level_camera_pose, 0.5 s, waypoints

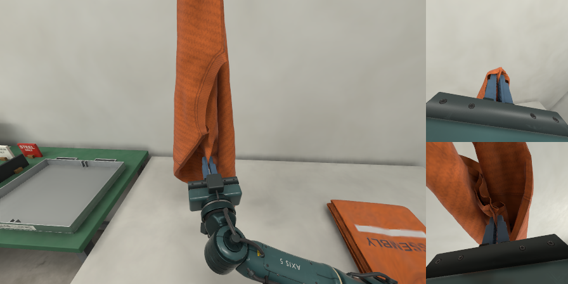R -14 276 373, -17 -17 97, -98 -2 -18, 4. L -19 -217 411, 37 9 93, 93 0 -37, 5. Base. Head 3 30. Camera 1411, 0 50 87, 100 0 0
R496569343483483597402498482004 L495446353537509593593500463005 B500500500 E500500

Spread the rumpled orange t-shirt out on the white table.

R499568340477483596403499476000 L494448353538510592593499462000
